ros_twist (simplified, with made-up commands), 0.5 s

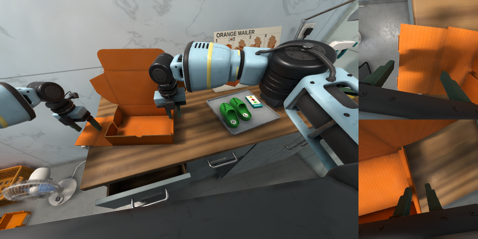R 524 -39 98, -1 -13 -99, -10 -99 13, 30. L 563 368 23, -4 -13 -99, -20 -97 13, 100. Base. Head -8 50. Camera 176 -11 482, 64 -9 -76, -14 -99 0

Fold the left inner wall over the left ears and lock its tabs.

right_twist: {linear: {x: 0.000, y: 0.000, z: 0.000}, angular: {x: 0.00, y: 0.00, z: 0.00}}
right_gripper: {position: 0.030}
left_twist: {linear: {x: 0.000, y: 0.000, z: -0.016}, angular: {x: 0.00, y: 0.00, z: 0.00}}
left_gripper: {position: 0.100}
cmd_vel: {linear: {x: 0.000, y: 0.000}, angular: {z: 0.000}}
head: {pan: 0.00, tilt: 0.00}
